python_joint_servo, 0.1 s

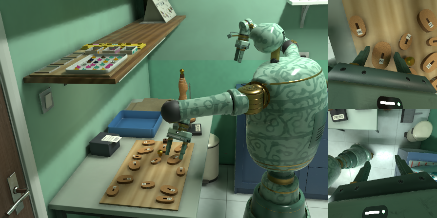R joints 117 70 -85 84 -121 130 -72, 481 -434 322, 11 23 -97, 70 -71 -9, 70. L joints 97 52 -115 119 -153 120 123, 393 338 43, -3 51 -86, 100 4 -1, 68. Torso joints 317. Base. Camera -478 1397 843, 61 -70 -38, -77 -64 -5
right.servo_j([2.049, 1.216, -1.482, 1.465, -2.117, 2.275, -1.255])
right.gripper.move(0.070)
left.servo_j([1.686, 0.908, -2.014, 2.080, -2.679, 2.086, 2.148])
left.gripper.move(0.068)
torso.move(0.317)
base.move(0.000, 0.000, 0.000)

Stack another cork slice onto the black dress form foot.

left.servo_j([1.647, 0.893, -2.012, 2.059, -2.692, 2.063, 2.170])
